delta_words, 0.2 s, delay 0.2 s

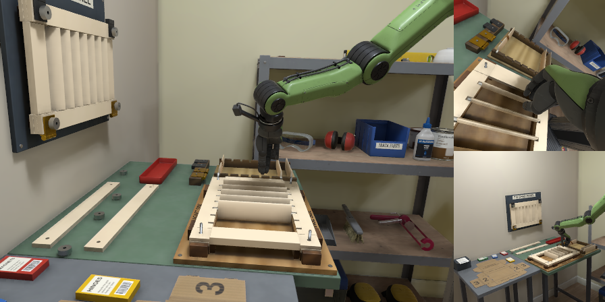R 112 269 930, -3 99 -11, 23 11 97, 12, tips 15 33 124, 24 60 125, 7 61 125, -10 40 66. Base. Camera 364, 1 23 97, 100 -4 0

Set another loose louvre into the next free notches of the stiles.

R right 9 down 2 away 42 tipaway 3 ccw 13 tipleft 1 close 9t501504499i500497500m500497500r500500500 B500500500
